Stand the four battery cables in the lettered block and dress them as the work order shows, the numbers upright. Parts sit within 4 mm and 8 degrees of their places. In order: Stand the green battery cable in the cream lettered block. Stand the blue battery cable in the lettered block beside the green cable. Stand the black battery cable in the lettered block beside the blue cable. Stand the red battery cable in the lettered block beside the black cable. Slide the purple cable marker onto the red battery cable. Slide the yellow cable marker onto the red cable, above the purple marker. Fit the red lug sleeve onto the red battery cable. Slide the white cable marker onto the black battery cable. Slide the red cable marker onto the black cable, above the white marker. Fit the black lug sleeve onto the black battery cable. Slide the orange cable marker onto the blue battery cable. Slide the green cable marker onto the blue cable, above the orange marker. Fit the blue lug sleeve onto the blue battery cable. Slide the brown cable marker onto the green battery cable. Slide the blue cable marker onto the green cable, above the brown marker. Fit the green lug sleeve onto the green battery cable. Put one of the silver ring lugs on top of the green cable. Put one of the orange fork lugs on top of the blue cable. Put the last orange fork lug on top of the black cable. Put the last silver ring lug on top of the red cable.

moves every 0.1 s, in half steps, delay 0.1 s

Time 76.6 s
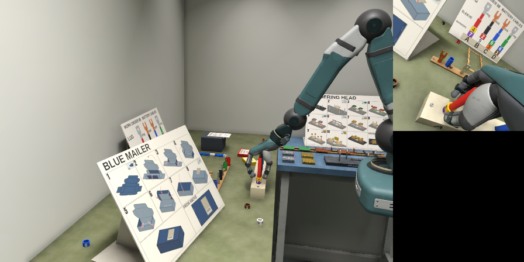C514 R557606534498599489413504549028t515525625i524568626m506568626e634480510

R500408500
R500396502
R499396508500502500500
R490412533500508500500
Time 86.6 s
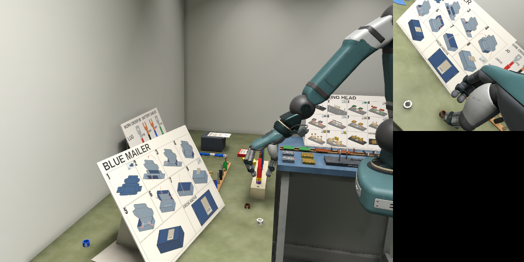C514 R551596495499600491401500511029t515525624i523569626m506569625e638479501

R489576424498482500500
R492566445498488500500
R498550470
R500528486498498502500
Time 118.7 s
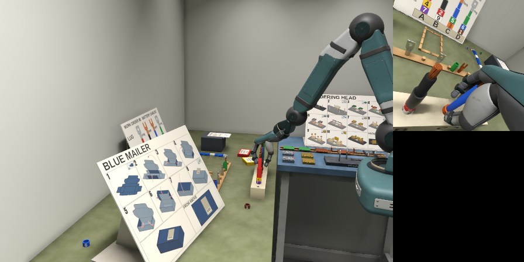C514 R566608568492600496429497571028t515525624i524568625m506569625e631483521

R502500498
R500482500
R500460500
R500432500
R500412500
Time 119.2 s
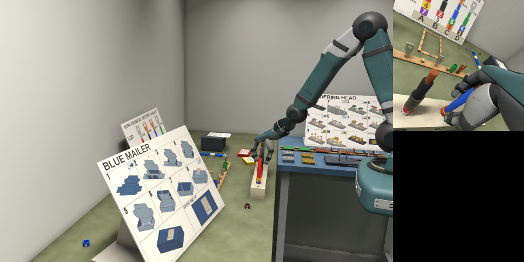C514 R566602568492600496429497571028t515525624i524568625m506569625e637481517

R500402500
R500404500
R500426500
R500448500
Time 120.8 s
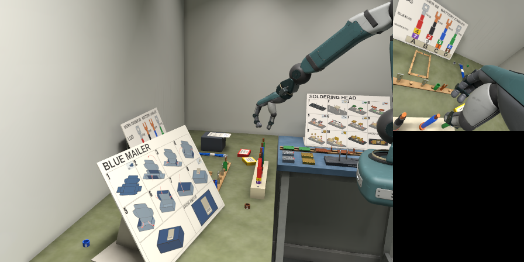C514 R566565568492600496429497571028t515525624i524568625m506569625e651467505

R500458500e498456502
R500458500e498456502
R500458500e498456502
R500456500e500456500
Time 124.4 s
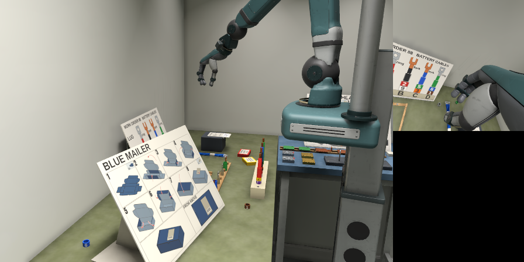C514 R512531592492600496429497570028t515525624i524568625m506569625e596431530

R494516515500502500500
R492532531500504500500
R484552552500508500500
R478566570500510500500
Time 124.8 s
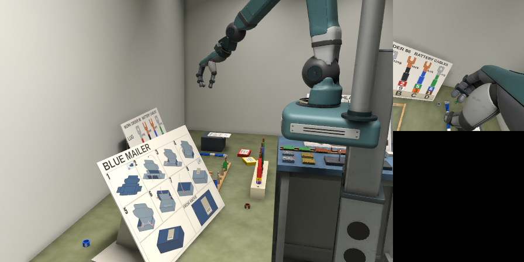C514 R510536596492600496431497572028t515525624i524568625m506569625e589432536

R477576576500510500500
R477578578500510500500
R476578580500510500500
R476578580500510500500
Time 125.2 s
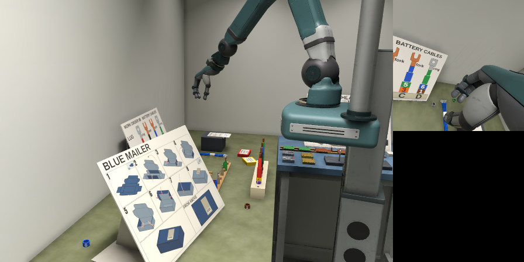C514 R504554614493600496437499577028t515525624i524568625m506569625e574440552

R476578580500510502500
R478578580500510502500
R478576580500508502500
R476576580500508500500
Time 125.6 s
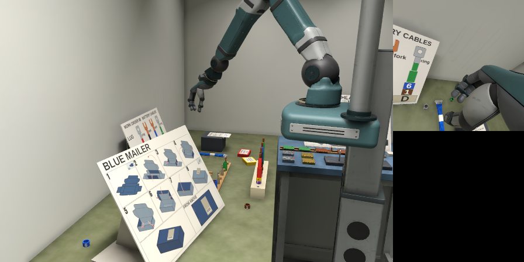C514 R500568628492600495441499581028t515525624i524568625m506569625e563452568

R476578580500508500500
R476578580500508502500
R476578580502508502500
R476576580502506502500
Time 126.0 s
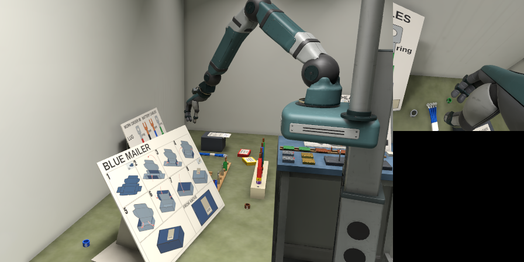C514 R494586646492600495446500584028t515525624i524568625m506569625e555469581

R476578580500506500500
R477576578500506500500
R477576576500506502500
R480572570502506502500
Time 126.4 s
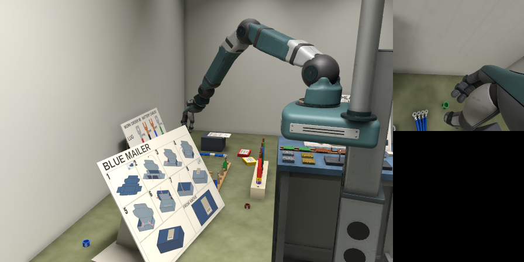C514 R489600660492599494449501586028t515525624i524568625m506569625e551491590

R486562549
R493546525
R499524510
R502508504
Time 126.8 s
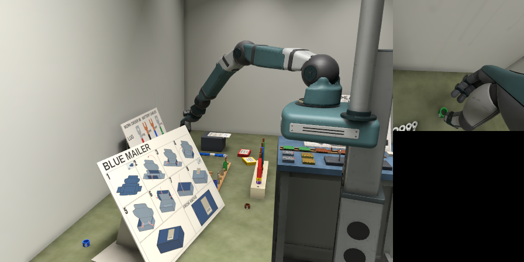C514 R487613669491599495451500587028t515525624i524568625m506569625e550505594

hold
hold
R498520498
R497540496t500506500i500496500m500495500
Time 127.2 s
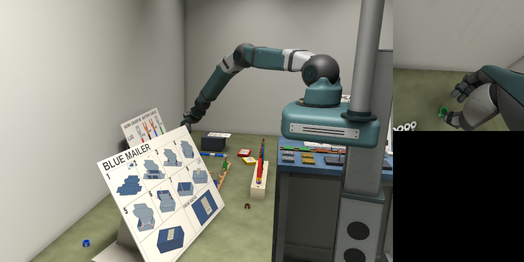C514 R487614669491599495451500587028t515525624i524568625m506569625e550506594

R498548498
R498542500t500506500i500496500m500495500
R500524500500500500500t500505500i500496500m500494500
Rt500505500i500496500m500495500
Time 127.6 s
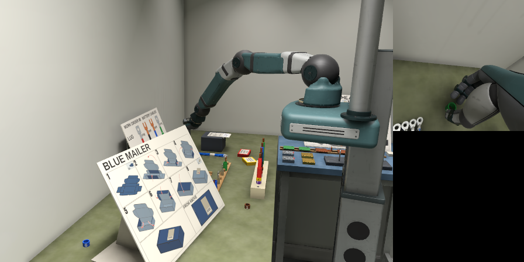C514 R486622668491599495451500587018t515531624i524564625m506563625e549514594

Rt500505500i500496500m500495500
Rt500499500i500495500m500500499
R500504498t500499499i500495500m500500499
Rt500506498i499499499m500497499
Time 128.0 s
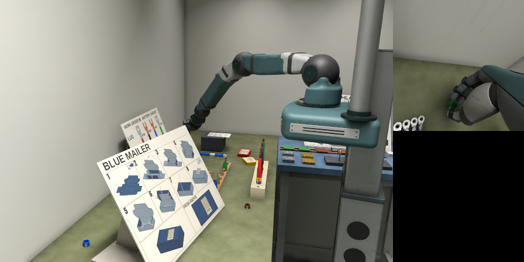C514 R486622668491599495451500587013t515531625i524559626m507561625e549514594

R500502500t501512497i499499499m500495499
Rt502515496i499498498m499494498
R500498500i499496498
R500482498t501512497
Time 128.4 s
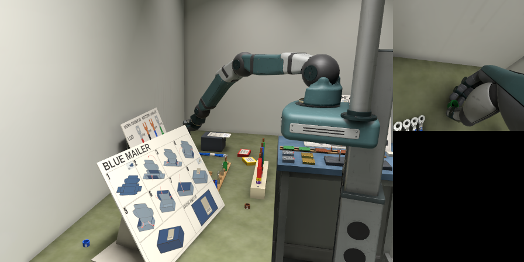C514 R486622668491599495451500587010t516535624i524560625m506560625e549514594

R505462493t500511497i499495499m500494498
R515440472
R528432449
R538436432500498500500
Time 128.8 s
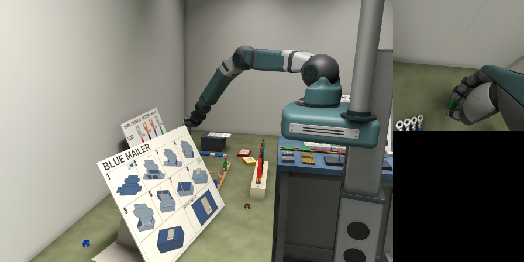C514 R490612663491599495451500587010t516535624i524560625m506560625e550498592

R543446423
R546452417498498498500
R546454415498496498500
R547454413
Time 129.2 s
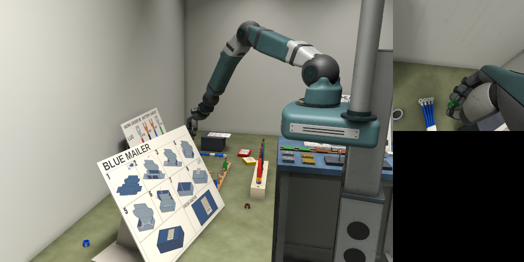C514 R499601646491599495449500586010t516535624i524560625m506560626e554478586

R547454413498498500500
R546454415498498500500
R546454415498496500500
R546452415500496498500
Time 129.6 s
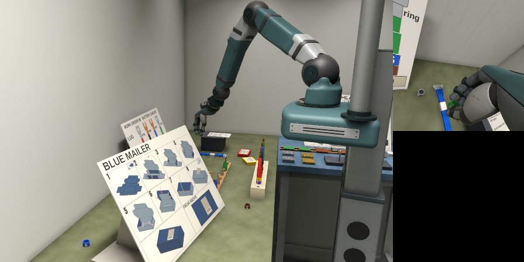C514 R508593631490599495448500585010t516535624i524560625m506560626e559462577

R546452415500496498500
R546454415498496498500
R546456415498496498500t499510496
R544456417498494500500
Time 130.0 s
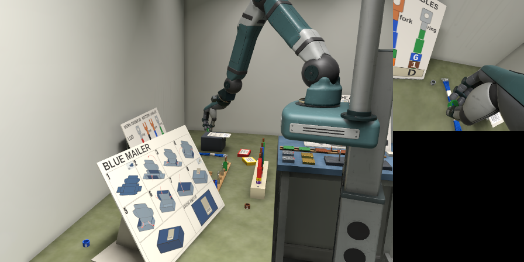C514 R518583613491599494445500584010t516535624i524560625m506560626e566449566

R541458422
R531468439498496500500
R521478458
R511490479
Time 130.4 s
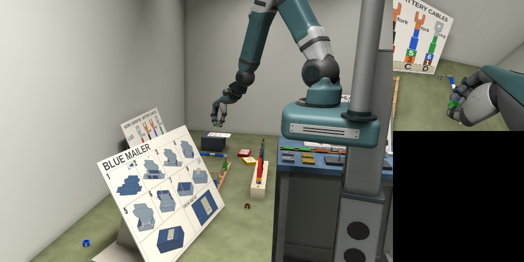C514 R527575598491599494443500582010t515535624i524560625m506560626e573441556

R503496494500498500500
hold
hold
B500500502
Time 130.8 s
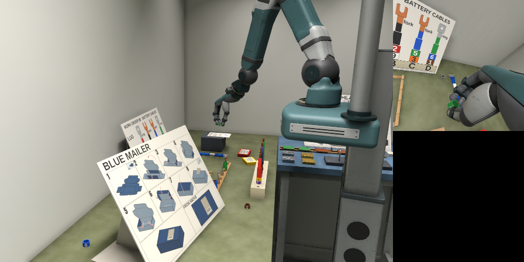C514 R527574597491599494442500582010t515535624i524560625m506560626e574441555

B500500511
B500500529
R498500498 B500500546
B500500553
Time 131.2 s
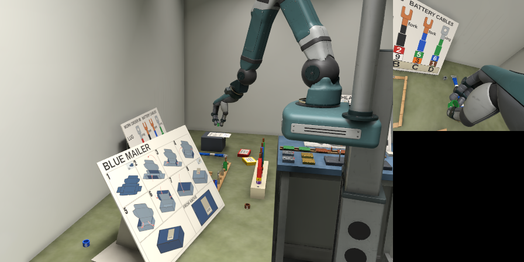C514 R523574593492599494438500578010t515535624i524560625m506560626e571441552

B500500549
B500500535
B499500515
R502500502 B492500502
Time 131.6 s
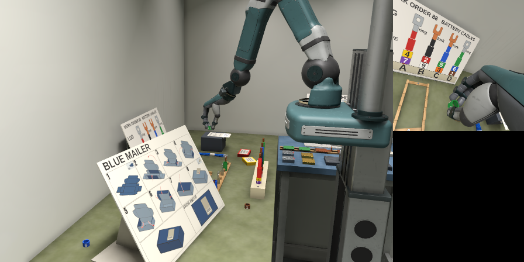C514 R514574580492599493429500570010t515535624i524560625m506560626e568441547

B479500498
B464500499
B452500500
B443500500
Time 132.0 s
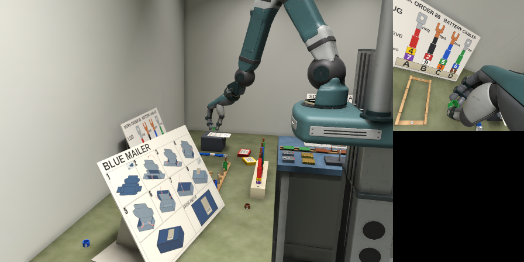C514 R525574578493599493429500570010t515535624i524560625m506560626e581441544

B438500500
B437500500
B439500501
B445500501
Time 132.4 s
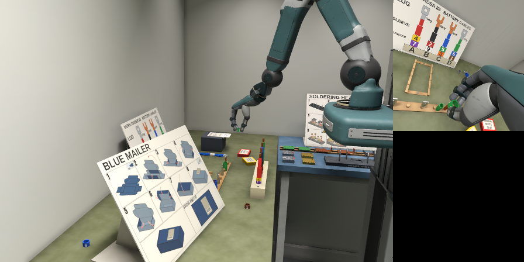C514 R553574571492599493429500570010t515535624i524560625m506560626e606441538

B454500501
B467500500
B481500500
Rt501510498i499495498m500493497
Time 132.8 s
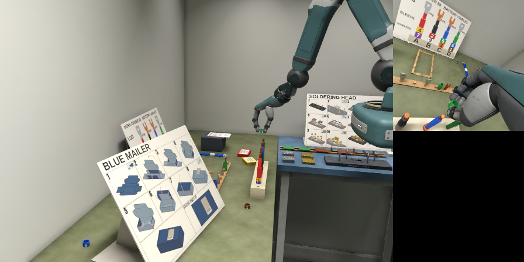C514 R567574567492599493429499570010t515535624i524560625m506560626e621441534

hold
hold
hold
hold
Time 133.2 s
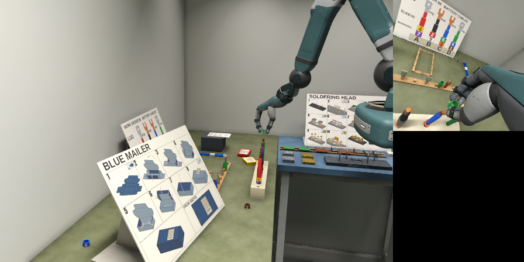C514 R567574567492599493429500570010t515534625i524559625m506560625e621441534

R498516502500500500500
R493530505
R493536505
R498532504
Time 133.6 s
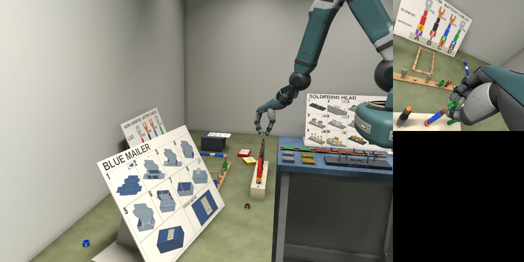C514 R566578568493599493429500570010t515534625i524559625m506560625e616444537

R500520500
hold
hold
hold
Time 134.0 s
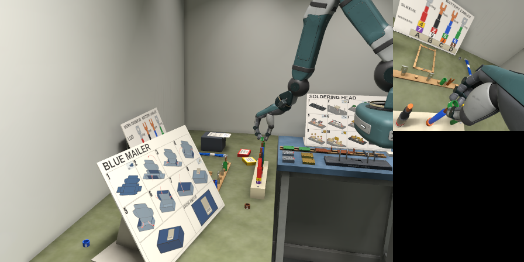C514 R566582568492599493429500570010t515534625i524559625m506560625e614446539

R500506500
R500514498500498498500
R498520498
R498522500502496498500
R500526500
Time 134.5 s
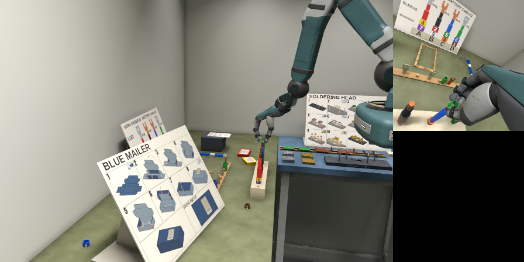C514 R566585568494600493427500569010t515534625i524559625m506560625e611448541

R500530500502496498500
R500544500504492497500
R498558500506490497500
R498570498507488495500
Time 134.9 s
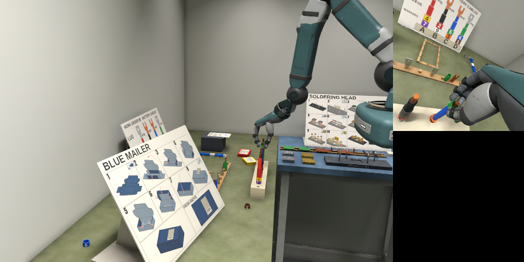C514 R566594568496600496424500565010t515534625i524559625m506560625e604455546

R500570498507488495500t501509497i499497499m500495498
R500560498504490497500t500503499i500499499m500498499
R500544500502494498500t500499500i500501500m500501500
R500524500t500497500i500503500m500503500
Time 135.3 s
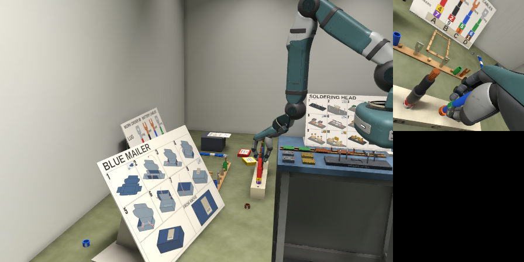C514 R566606568499600499420500560012t515533625i524560625m507560625e596466551

Rt500495500i500505500m500505500
R500500500500500500500t500491500i500510501m500509500
Rt500493500i500506501m500506500
Rt500497500
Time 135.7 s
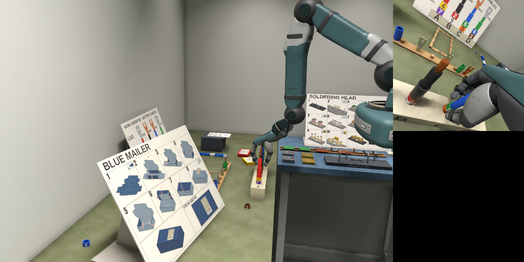C514 R566608568500600499420500559028t515525625i524568625m507568625e596467551

hold
R500496500
R500478500
R500458500
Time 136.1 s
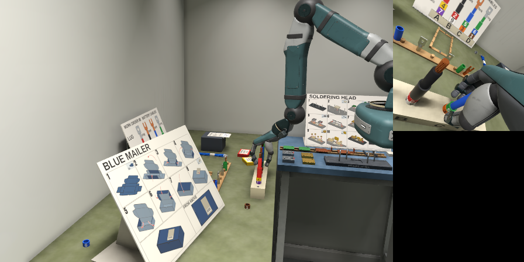C514 R566606568500600499420500560028t515525625i524568626m507569625e597466551

R500430500
R500410498
R500398498
R495400495
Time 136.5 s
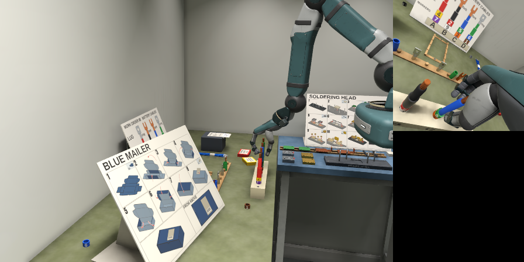C514 R566592568499600499420500559028t515525625i524568626m507569625e608451542

R472414485498494500500
R447438470498488502500
R427480457498486502500
R417518450496484502500
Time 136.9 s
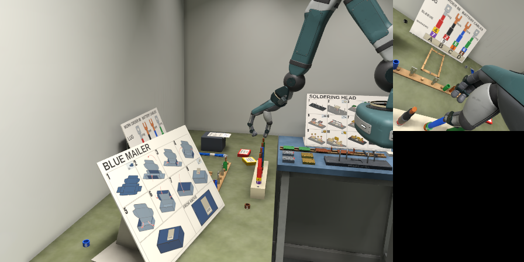C514 R557576562498600498416500554028t515525625i524568626m507569625e615443533

R415542450496486502500
R419552450496488503500
R424558449496488503500
R423560451496490503500
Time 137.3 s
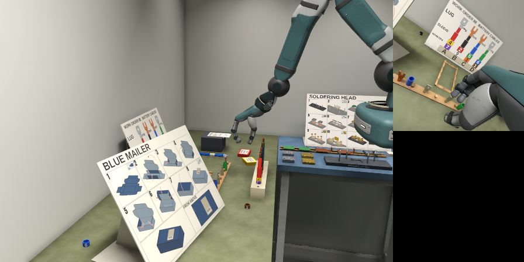C514 R540586552498600495411501545028t515525625i524568626m507569625e600453532

R423562451496490503500
R425562451496492503500
R429560453496492503500
R437558458498492504500
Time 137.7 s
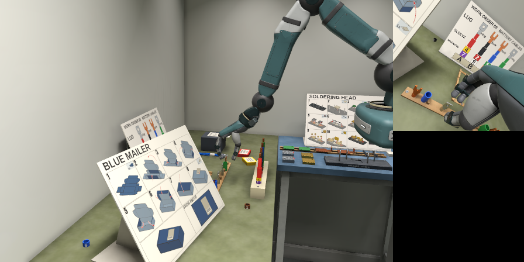C514 R526597544497600492408501540028t515525625i524568626m507569625e587465530

R457550473
R478540485498498502500
R491524493
hold
